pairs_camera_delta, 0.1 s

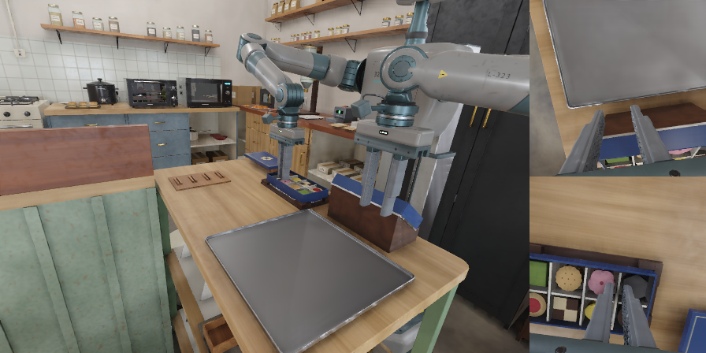R 63 -4 870, -4 93 36, -52 -32 79, 14. L 231 58 533, -4 94 35, -52 -32 79, 39. Base. Camera 345, 5 -93 -35

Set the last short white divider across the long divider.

R: position x=+0 y=+0 z=+0 rotation rx=+0.0 ry=+0.0 rz=-0.1 grip=+1 | L: position x=+0 y=+0 z=+0 rotation rx=-0.1 ry=+0.0 rz=-0.1 | base forward=+0 left=+0 turn_left=+0.0
